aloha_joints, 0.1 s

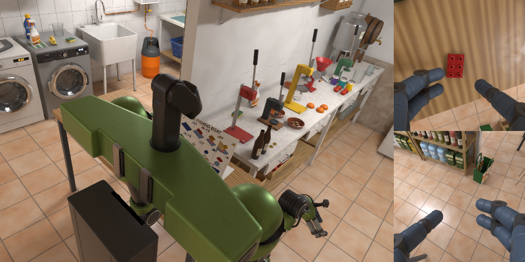R joints -1 8 131 -7 -81 129, 575 -306 389, 40 -59 -70, -84 -54 -2, 43, tips 0 -30 145, 12 30 146, -12 30 146. L joints 1 6 85 19 -45 151, 610 202 74, 18 -1 -98, 93 -33 17, 40, tips 0 29 145, 12 -28 146, -12 -28 146. Torso joints 816. Base. Camera -315 -373 1259, 63 52 -58, 70 -71 12
[0.015, 0.113, 1.489, 0.333, -0.783, 2.629, 0.32, 0.000, 0.029, 0.145, 0.012, -0.028, 0.146, -0.012, -0.028, 0.146, -0.023, 0.143, 2.281, -0.126, -1.408, 2.252, 0.34, 0.000, -0.030, 0.145, 0.012, 0.030, 0.146, -0.012, 0.030, 0.146, 0.816, 0.000, 0.000, 0.000]

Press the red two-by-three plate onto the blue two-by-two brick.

[0.017, 0.222, 1.311, 0.304, -0.860, 2.661, 0.23, 0.000, 0.024, 0.144, 0.012, -0.024, 0.146, -0.012, -0.024, 0.146, -0.023, 0.144, 2.278, -0.126, -1.407, 2.252, 0.34, 0.000, -0.031, 0.145, 0.012, 0.030, 0.146, -0.012, 0.030, 0.146, 0.816, 0.000, 0.000, 0.000]
